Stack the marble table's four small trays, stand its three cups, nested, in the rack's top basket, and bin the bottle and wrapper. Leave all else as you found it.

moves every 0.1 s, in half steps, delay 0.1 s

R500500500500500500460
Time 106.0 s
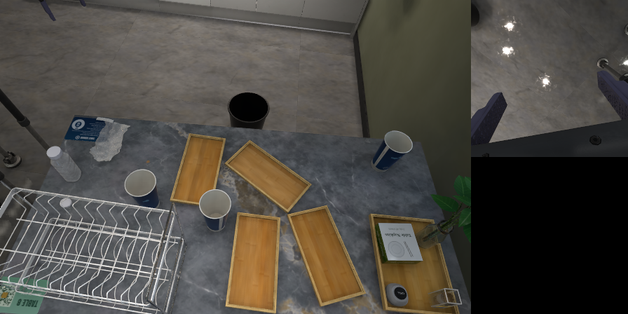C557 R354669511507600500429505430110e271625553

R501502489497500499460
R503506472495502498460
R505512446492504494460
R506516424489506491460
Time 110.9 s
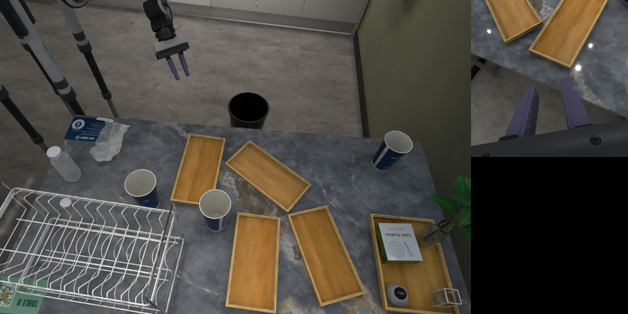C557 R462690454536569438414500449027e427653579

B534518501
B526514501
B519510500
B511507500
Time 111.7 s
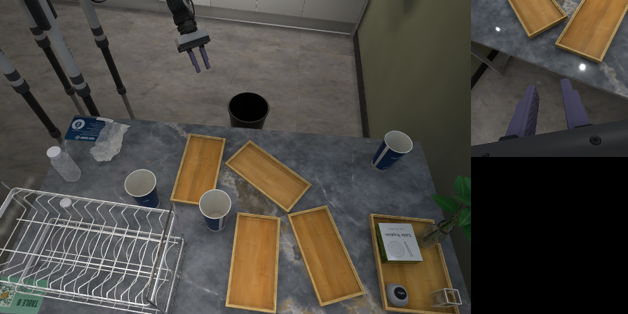C557 R477690463537569438414500449027e445653589

hold
hold
R500500500
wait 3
B501500499
B506502493
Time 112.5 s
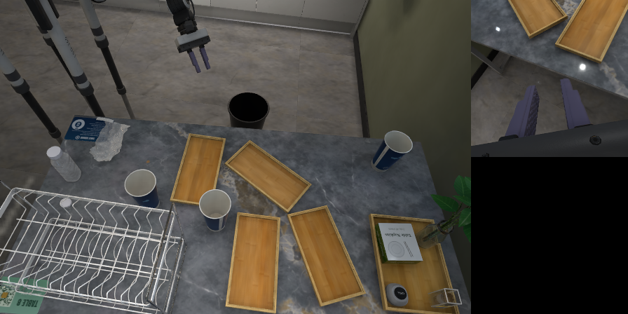C557 R477690463537569438414500449027e445653589

B516506483
B527510472
B537513461
B546515452
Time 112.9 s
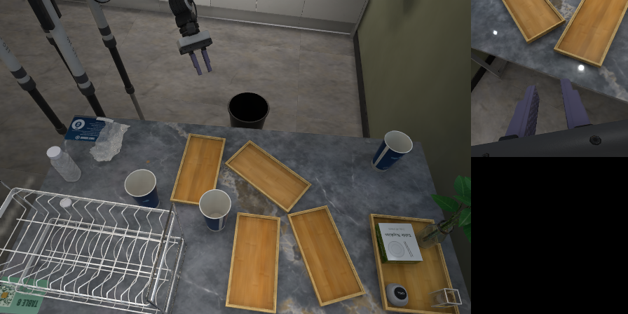C557 R479690458534569437412500453027e453653585

B553518443
B560520437
B564521432
B568521429
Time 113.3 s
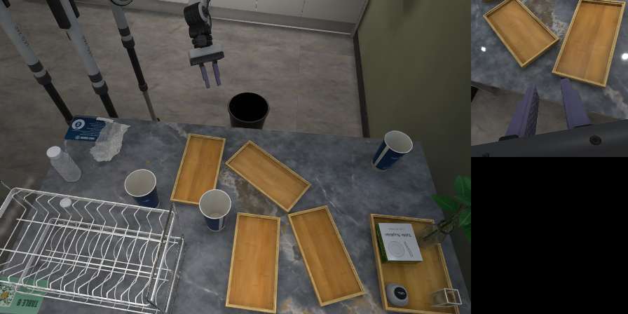C557 R488690440524569432406500467027e481653570

B569521428
B568521428
B566520430
B562519434
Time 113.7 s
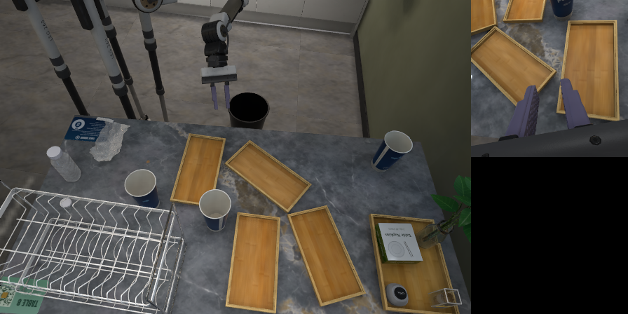C557 R495690415510569429401500486027e514653544

B557518440
B549517448
B541514456
B532511466
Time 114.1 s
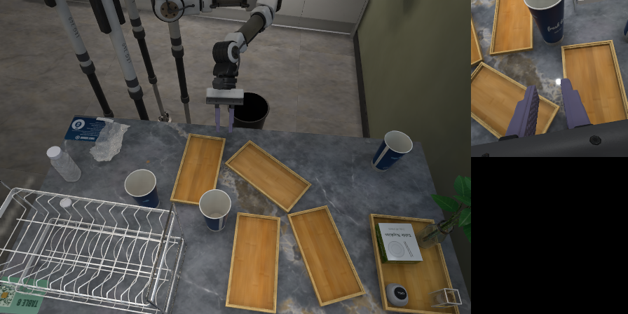C557 R496690393497570428400500504027e537653516

B522508476
B511504487
hold
hold
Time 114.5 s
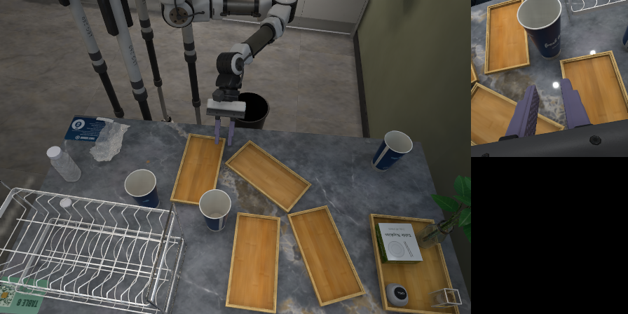C557 R495690383492570429401500511027e546653503

hold
hold
hold
hold
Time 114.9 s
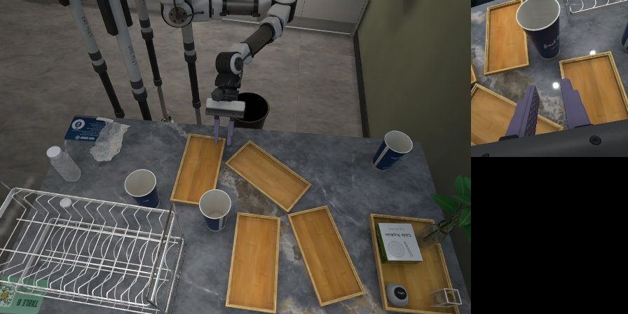C557 R495690383492569428401500511027e545653503

R500502500
R500510500e500510500
R500526500e500526500
R500544500e500542500
R500554500e500552500
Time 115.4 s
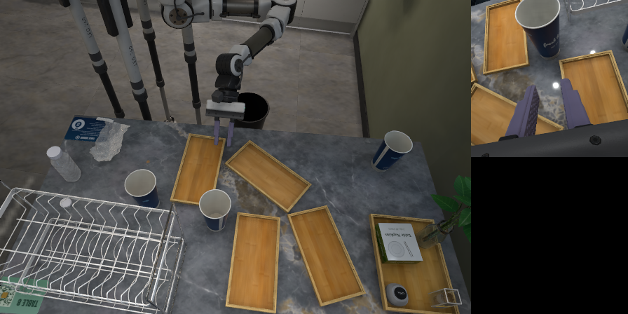C557 R495693383492569428401500511027e545655503

R500556500e500554500
R500550500e500550500
R500546500e500546500
R500536500e501538498
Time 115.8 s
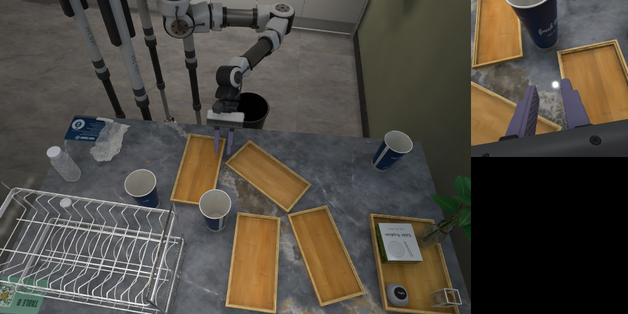C557 R495704383492569429401500511027e545666503

R500522500e500526500
hold
hold
hold
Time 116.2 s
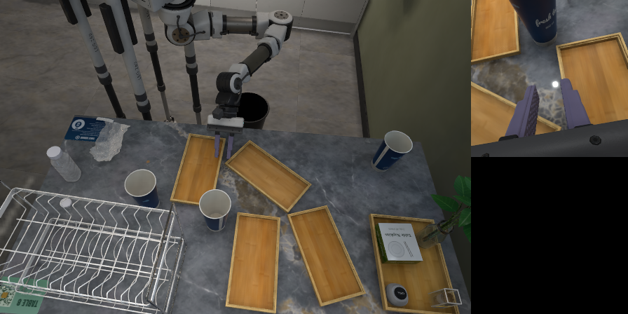C557 R495709383492569428401500511027e545671503

hold
R498500499
R492500490
R485500480500502500500
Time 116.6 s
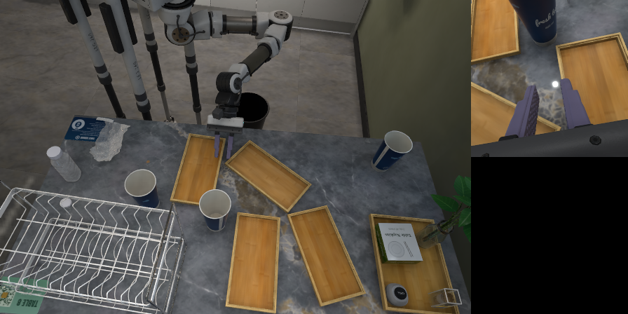C557 R495709383492569428401500511027e545671503

R478502468
R474502463500502500500
R478502465500502500500
R481500475500502500500
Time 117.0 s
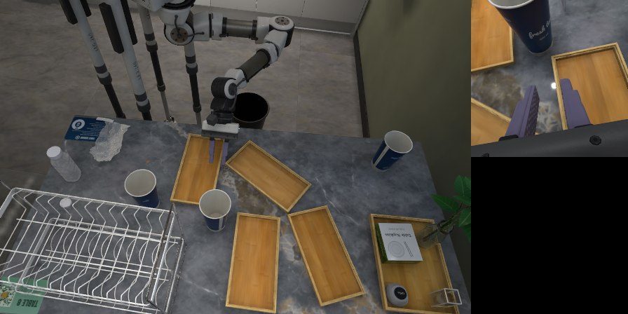C557 R490709377491570429401500513027e546672495

R490500486
hold
hold
hold
R502514508
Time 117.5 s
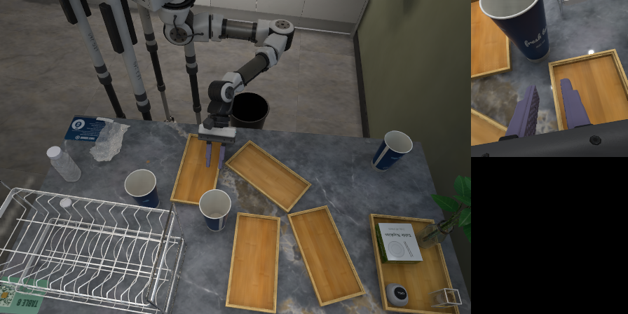C557 R488709374490570429401500513027e545672490

R504530519
R506552533500502500500
R509564540
R509568540e496538548
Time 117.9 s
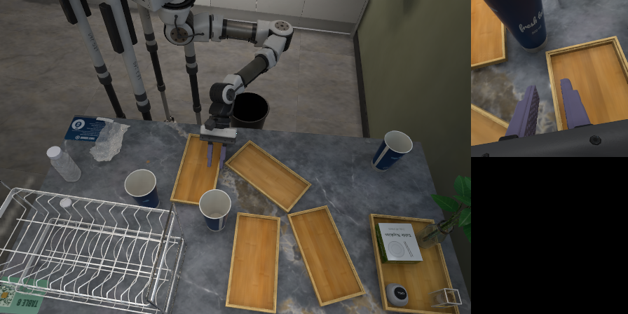C557 R489716379490569429401500514027e545676494

R507562532
R504554522
R503546514
R502540508
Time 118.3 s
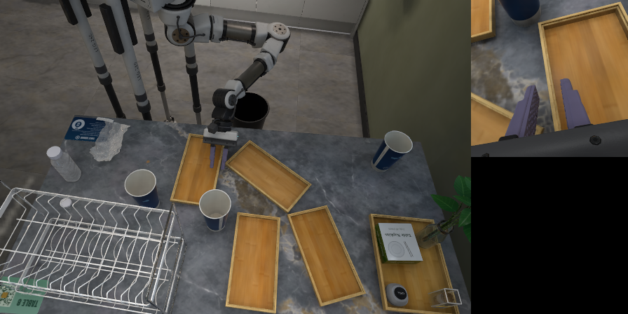C557 R490728384490569429401500514027e544684503

R501532503
R500520500
hold
hold
